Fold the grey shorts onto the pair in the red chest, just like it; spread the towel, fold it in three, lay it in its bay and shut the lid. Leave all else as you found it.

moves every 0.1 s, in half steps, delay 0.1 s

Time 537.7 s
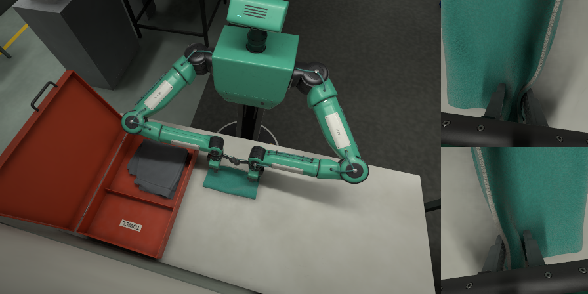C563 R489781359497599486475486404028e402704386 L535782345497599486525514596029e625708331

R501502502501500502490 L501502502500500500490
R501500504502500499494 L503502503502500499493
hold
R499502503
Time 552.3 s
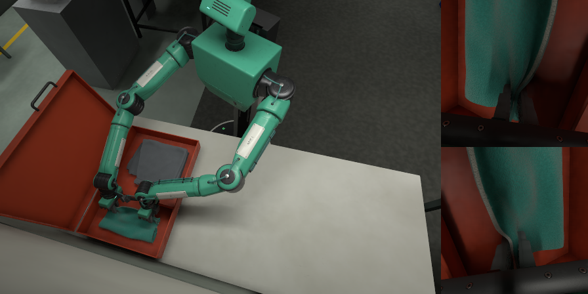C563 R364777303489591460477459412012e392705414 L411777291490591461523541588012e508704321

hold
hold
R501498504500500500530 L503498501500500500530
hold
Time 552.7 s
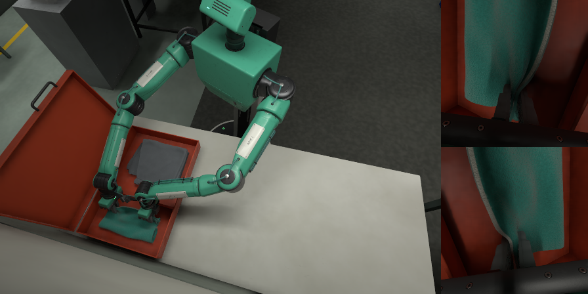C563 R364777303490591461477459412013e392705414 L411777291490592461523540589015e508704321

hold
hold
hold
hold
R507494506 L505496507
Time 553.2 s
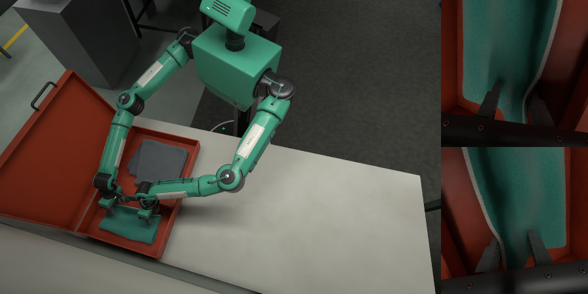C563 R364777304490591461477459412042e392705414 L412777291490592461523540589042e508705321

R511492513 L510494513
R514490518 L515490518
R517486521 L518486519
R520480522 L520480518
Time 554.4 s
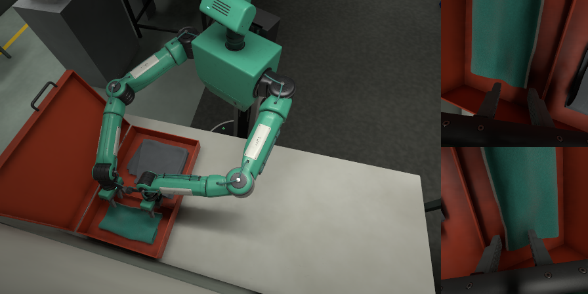C563 R371760311491594467476465409042e383694422 L419760298491594466524535591042e517696314

R506458500507500497500 L508458499508500499500
R506458500508500499500 L508458499508500499500
R506458498506500500500 L506460498506500498500
R505464496506500498500 L505464496506500498500
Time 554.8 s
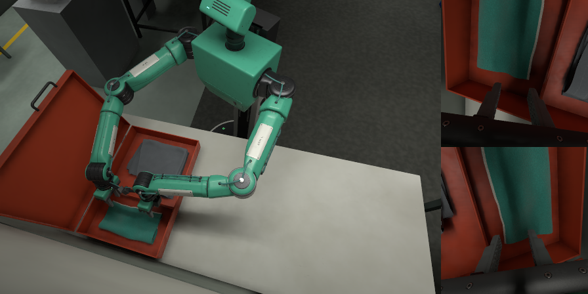C563 R373752310492596471476470408042e384691419 L421752298492596471524530592042e518693313

R501470497506500498500 L502468495
R501478497 L502476495504500499500
R502484499502500499500 L501484497
R503490501
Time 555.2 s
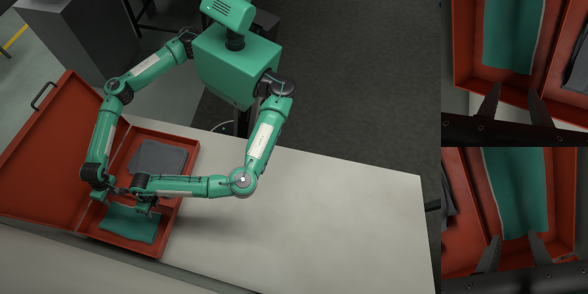C563 R373746309494597475475474407042e386687416 L421746296493596475525526593042e518690313

R501494502
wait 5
R501498502
hold
R503498501
hold
hold
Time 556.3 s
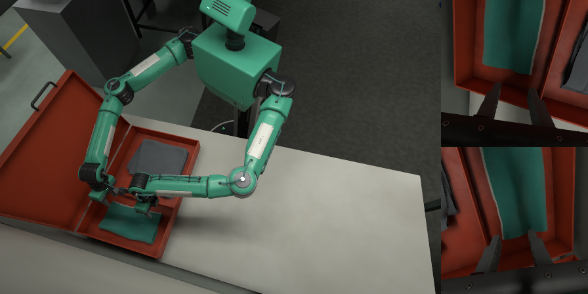C563 R372746309494597475475474407042e386687416 L421746296493596475525526593042e518690313

R500502500 L499502496503500501500
R498508494498500501500 L494508491505500502500
R496516491496500501500 L492516486507500502500
R496522489494500502500 L489522483508500503500
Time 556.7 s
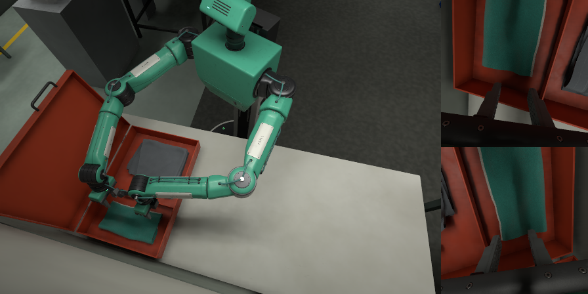C563 R372748307493596474476473407042e387688415 L419748294492597478524523594042e517691314

R494528485494500502500 L488528479510500505500
R493532483494500502500 L487532477512500504500
R494534485493500503500 L488536479514500503500
R497534486493500503500 L487538484513502506500
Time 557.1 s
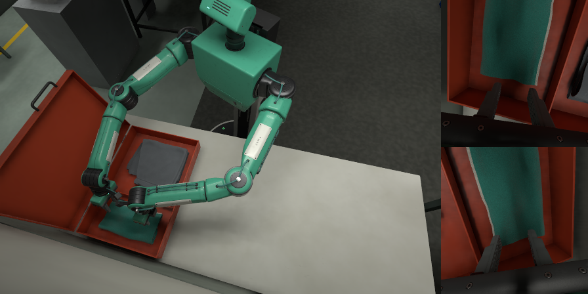C563 R370755303492595469476468408042e390692412 L416756289490599488524515596042e513696316

R496534491493500503500 L490538487513502506500
R497534493493500503500 L493540492512500504500
R499536496494500502500 L497540497510500505500e476520516
R500536500496500500500 L499540503508500503500e484518515
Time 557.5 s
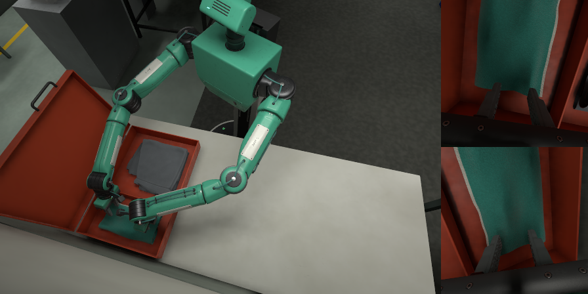C563 R369763301490593465477464410042e392696411 L414764287487599496524507597042e511700319

R503536501 L501540502
R503536503498500501500 L501542502
R503532503 L503538501500500500500
R501526504 L503530503
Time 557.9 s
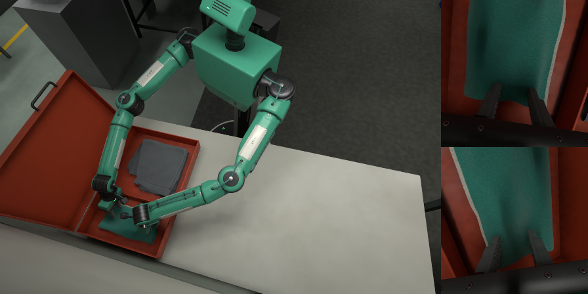C563 R369771301490593464477462410042e394701411 L414774286486599499524505597042e509704321

R501518504 L501522504
R503512503 L503516503
hold
hold
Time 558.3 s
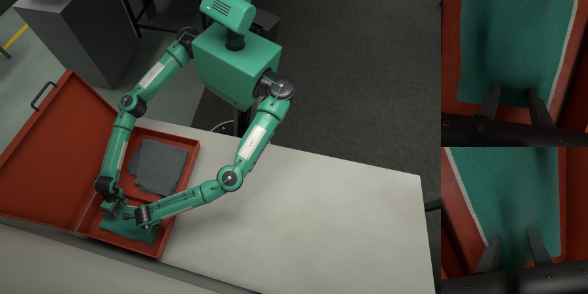C563 R369775301490593464477462410041e396704410 L414778287485599499524505597042e508707322

L503504501
hold
L503502501500500500508
R502500506
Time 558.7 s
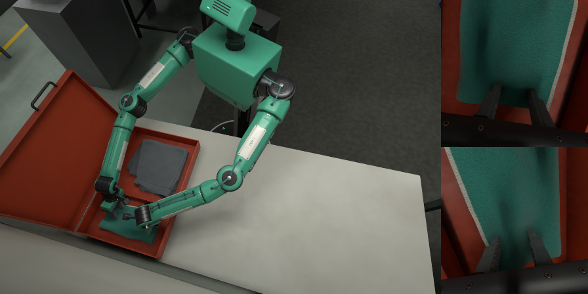C563 R369775301490593464477462410041e396704410 L414778287485599499524505597045e507707323

R503500507 L503502501500500500512
R503500507
R503498507 L503502501500500500508
R503500507
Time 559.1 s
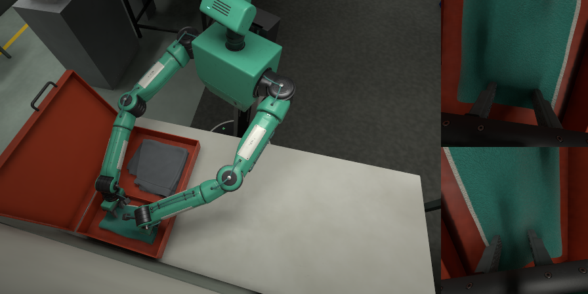C563 R369775302490593464477462410041e395704411 L414778286485599499524505597063e507707323

R503500507 L503504501500500500508
R501500508
R501500508 L503504501500500500508
R503500507
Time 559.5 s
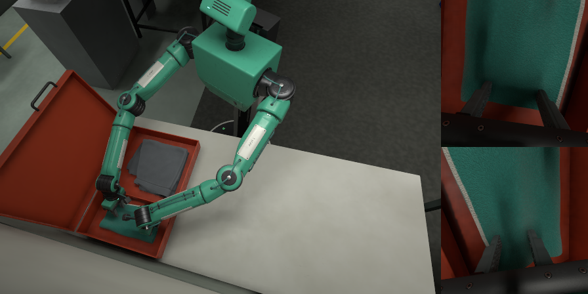C563 R369776302490593464477462410041e394704412 L414778286485599499524504597077e507707323

R503500507 L503504503498500501508
R503500507 L503504501
R503500507 L503504501500500500508
R501500508
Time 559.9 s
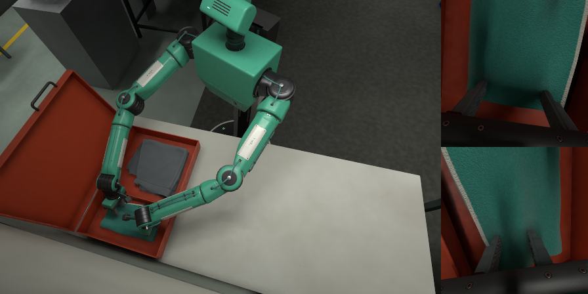C563 R370776304490593464477462410041e392703413 L414778286485599499524505597092e507707323

R501500508 L503504501499500498508
hold
R502500506 L501502504498500501500
hold
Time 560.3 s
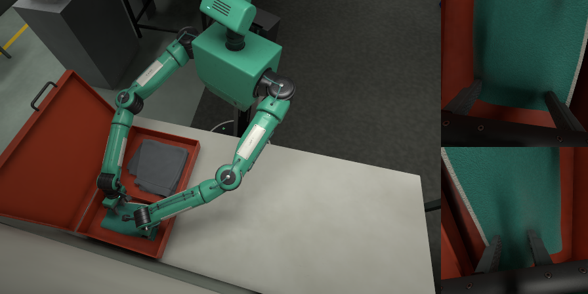C563 R370776304490593464477462410041e391703415 L414778286485599499524504597100e506707323

L503504501
R501500504
hold
hold
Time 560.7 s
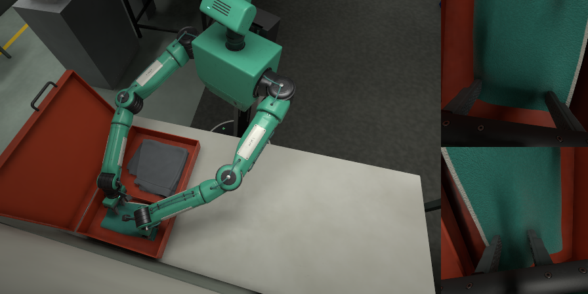C563 R370776305490593464477462410041e391703415 L414778286485599499524504597100e507707323

R501494502 L503498501
R501490502 L503492503
R503482501 L503486503
R503472503 L503476501
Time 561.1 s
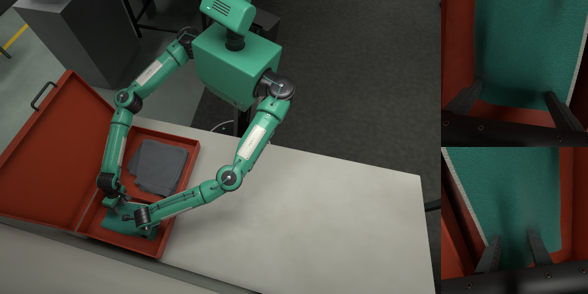C563 R370775305490593464477463410042e390703415 L414777286485599499524504597100e507707323

R503462503 L504464500
R503456503 L505458502
R508452503502500499500 L507452502498500501500
R508448505504500499500 L511448502496500501500e513474484
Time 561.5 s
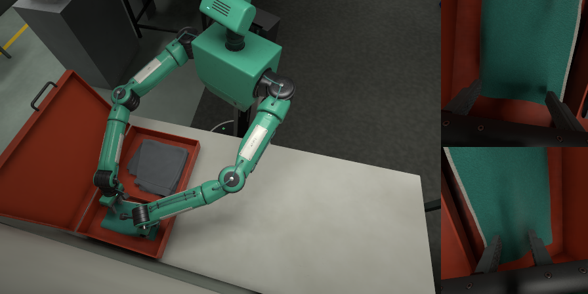C563 R370767305490593464476463410042e388699416 L414770286485599499524505597100e509704320

R513444510506500498500 L519444505494498502500e525472477
R515440516506500500500 L527442509494498500500e536474477
R520436522506500500500 L539436513494500500500e543472472
R524434527507500497500 L547432516494500502500
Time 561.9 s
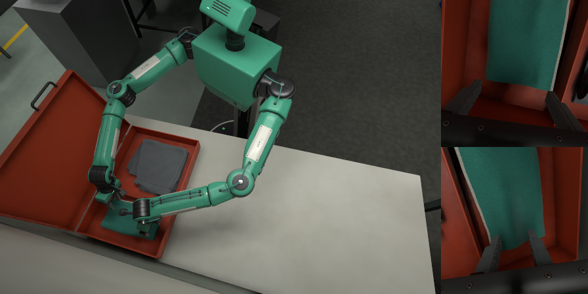C563 R374753308491594468476467409042e384691419 L420756287484599493524510597100e520696313

R528430532507500497500 L554428518494500502500
R530428533506500498500 L559428520494498502500
R529436531506500498500 L557432519496498500500
R526446528506500500500 L550442517496500500500
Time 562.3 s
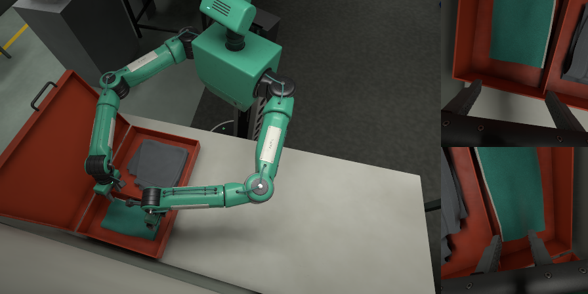C563 R379739314492596472476471407042e381684422 L431742290483598489522515596100e531692308

R518458523 L537454513
R513470516504500499500 L528468511500500500500
R508482510 L514482508500500500500
hold
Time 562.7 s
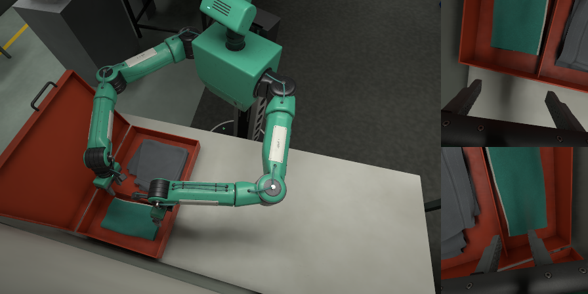C563 R382731318493597475476474407042e379679425 L438733293482598487522517596100e540688305

hold
hold
hold
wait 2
L501498504
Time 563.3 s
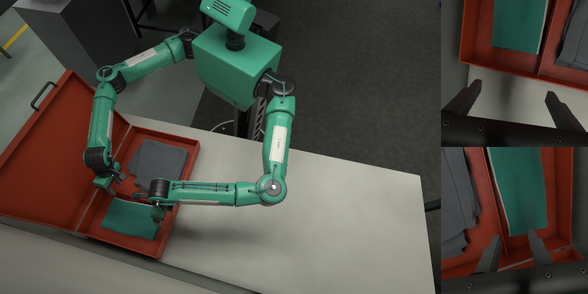C563 R383731318493597475476474406042e379679425 L438733293483598487522517596100e541688305

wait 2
L501498502
hold
R504492505 L505498502
R511484511499504498500 L512496504
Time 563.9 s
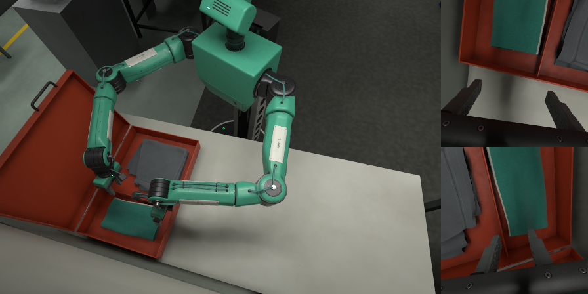C563 R383731318493597475476474406042e379679425 L438733293483598487522517596100e541688305

R519470516499510496500 L520494503
R526458522499514496500 L529494504
R531446529499518496503 L538492504e530494495
R535438536498522494500 L545492506
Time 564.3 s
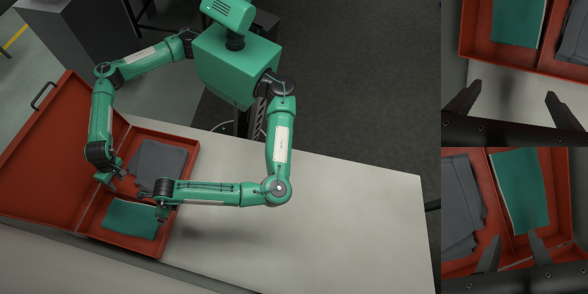C563 R387724321493597475467474409042e377676427 L443733293483598487522517596100e545688305

R534430538498522494500 L552492506
R533428541500522494500 L552494507500500500500
R529428540499524492500 L552494506500500500503
R525430542497524493500 L552494506
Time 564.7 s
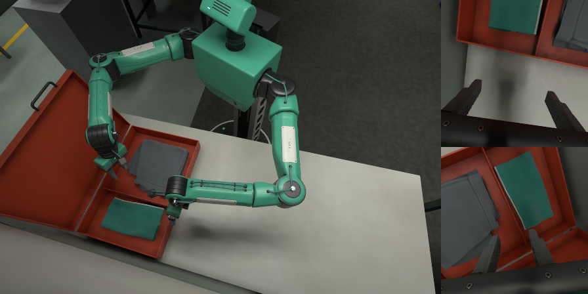C563 R395707331493597475449475418045e374667434 L455731295482597487522517596100e558687304

R519430544499524492500 L550494506
R516428545501524491500 L550496508
R512428547500526489503e495464526 L550498508500500500504
R507424551500526489500 L552498507502500499500
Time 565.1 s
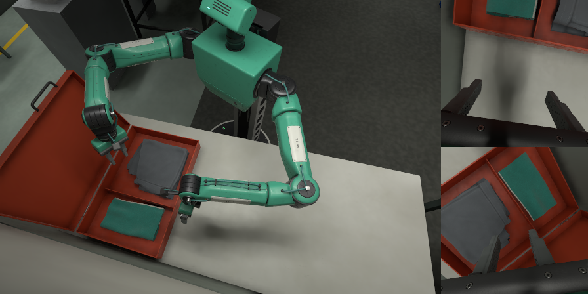C563 R398692340495597475433478429045e372660440 L467731296482597487522517596104e569687304

R504422554501526487500 L552498507
R500420556501526487500 L551498510
R496418555501526487500 L551498510502500499500
R492420557501526487500 L551498510
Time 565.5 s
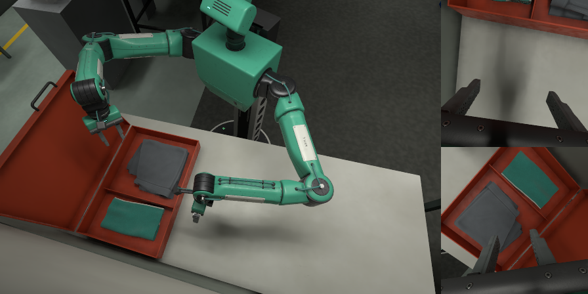C563 R399676350499597476420485442048e371654446 L476731297482598488522516596104e578687305

R488424556501526487500 L551498510502500499500e545492510
R484426553501526487500 L551498510
R482432548501526487500 L550498508502500499500
R478440543501526487500 L551500510
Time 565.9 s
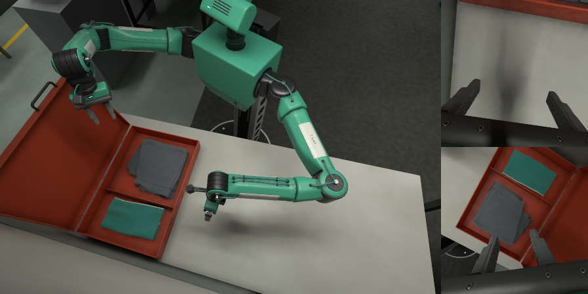C563 R396660362504597476409494460048e370648455 L488731299482598489522515596104e589686308

R474448538502526489503 L551500510501502497503
R468456534504526488500e506470528 L549498511
R459460533504526488500e508466531 L549500511504500499500
R445462534503524490500e505474528 L551502510
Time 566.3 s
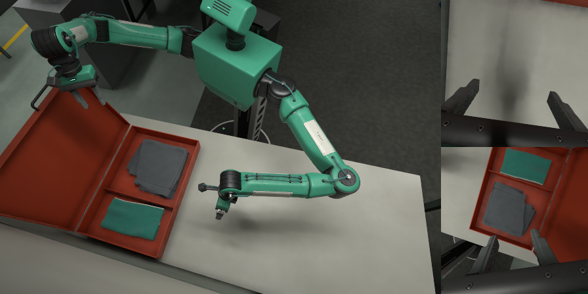C563 R388648371510597477402505481051e371641463 L500731301483598490523513596107e602685313

R434466534503524490500e503480525 L551502510502500499500
R424468536505524490500e508478525 L551504510502500499500
R416472537505524492500e509478522 L549504511502500499500
R415476535503524492500e507482512 L549504511502500499500
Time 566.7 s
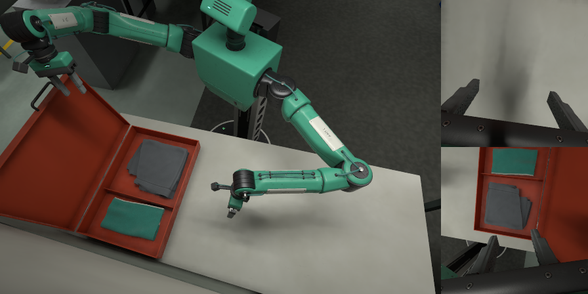C563 R374642377513597478401512497051e372638468 L510732303483598492523512597107e610684317

R414482533503524492503e507486506 L551504510502500499500
R415488529503524492500e505492496 L552506512
R418494528503518492500 L551504510502500499500
R421504524503512497500 L551504510
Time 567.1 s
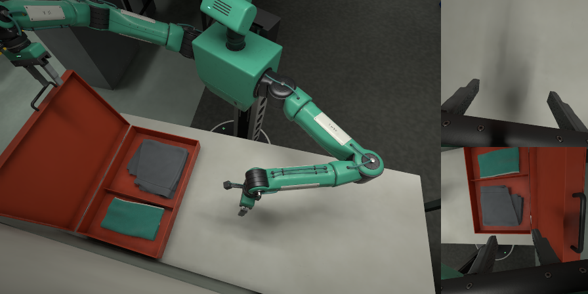C563 R352638384516596478403520516054e373635470 L523734305484598493523511597107e623682326

R421512522502508499500 L550506508502500499500
R423518522500506500500 L551506510
R429522521500506500500 L547504510502500499500
R439522520501506502500 L540502508
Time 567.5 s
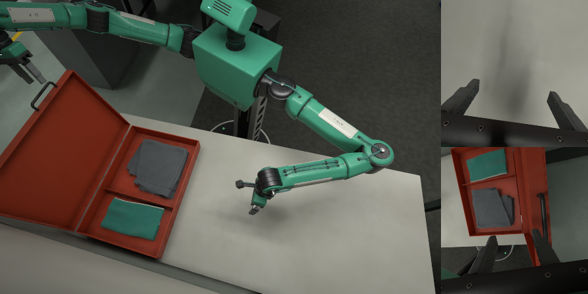C563 R335642388517596477405521522054e372636467 L533735307484599494523510597107e632680335

R450520515503504501500 L532502505502500499503
R466516511502504499500 L523502504
R479510506 L514502503
hold
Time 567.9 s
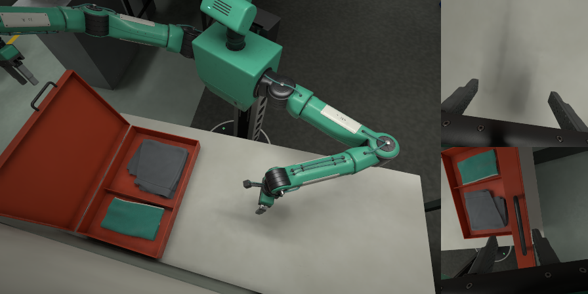C563 R327646391516596478406522525054e372637464 L538736307484599495524509597110e636679338

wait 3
L501498502
hold
hold
R503506503
